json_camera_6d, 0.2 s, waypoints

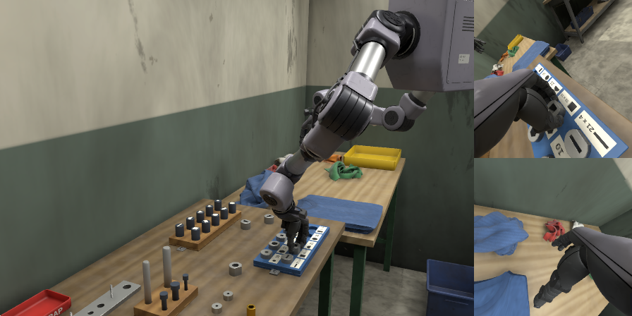R 322 -59 1825, 8 99 14, -37 -10 92, 96, tips 15 -12 123, 26 105 124, 5 106 125, -16 106 122, -40 102 103. L 175 261 1224, -3 97 25, -62 18 -76, 28, tips 15 -23 124, 22 -65 125, 5 -67 125, -12 -43 56, -28 -40 51. Base. Camera 585, 0 -97 -24
{"right": {"position": [0.322, -0.059, 1.825], "rotation": [-0.926, 0.125, -0.356, -0.369, -0.100, 0.924], "gripper": 0.096, "thumb": [0.015, -0.012, 0.123], "index": [0.026, 0.105, 0.124], "middle": [0.005, 0.106, 0.125], "ring": [-0.016, 0.106, 0.122], "little": [-0.040, 0.102, 0.103]}, "left": {"position": [0.175, 0.261, 1.224], "rotation": [0.784, 0.179, -0.594, -0.620, 0.176, -0.765], "gripper": 0.028, "thumb": [0.015, -0.023, 0.124], "index": [0.022, -0.065, 0.125], "middle": [0.005, -0.067, 0.125], "ring": [-0.012, -0.043, 0.056], "little": [-0.028, -0.040, 0.051]}, "base": [0.000, 0.000, 0.000]}

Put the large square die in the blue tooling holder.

{"right": {"position": [0.322, -0.059, 1.825], "rotation": [-0.926, 0.124, -0.356, -0.369, -0.100, 0.924], "gripper": 0.096, "thumb": [0.015, -0.012, 0.123], "index": [0.026, 0.105, 0.124], "middle": [0.005, 0.106, 0.125], "ring": [-0.016, 0.106, 0.122], "little": [-0.040, 0.102, 0.103]}, "left": {"position": [0.175, 0.264, 1.224], "rotation": [0.784, 0.179, -0.594, -0.620, 0.175, -0.765], "gripper": 0.014, "thumb": [0.016, -0.039, 0.120], "index": [0.022, -0.058, 0.123], "middle": [0.005, -0.058, 0.121], "ring": [-0.012, -0.043, 0.056], "little": [-0.027, -0.040, 0.051]}, "base": [0.000, 0.000, 0.000]}
